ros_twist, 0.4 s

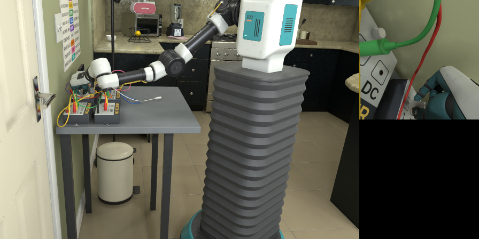R 518 -587 916, -39 -54 -75, 74 -67 10, 0, tips 10 36 124, 16 58 126, 6 45 64, -10 43 57, -22 41 52. Base. Camera 1182 769 1338, -65 -68 -34, -73 68 6

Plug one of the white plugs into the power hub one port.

twist: {linear: {x: -0.001, y: -0.002, z: -0.001}, angular: {x: -0.10, y: -0.15, z: -0.15}}
gripper: {position: 0.000}
thumb: {thumb_x: 0.000, thumb_y: 0.000, thumb_z: 0.000}
index: {index_x: 0.000, index_y: 0.000, index_z: 0.000}
middle: {middle_x: 0.000, middle_y: 0.000, middle_z: 0.000}
ring: {ring_x: 0.000, ring_y: 0.000, ring_z: 0.000}
little: {little_x: 0.000, little_y: 0.000, little_z: 0.000}
cmd_vel: {linear: {x: 0.000, y: 0.000}, angular: {z: 0.000}}
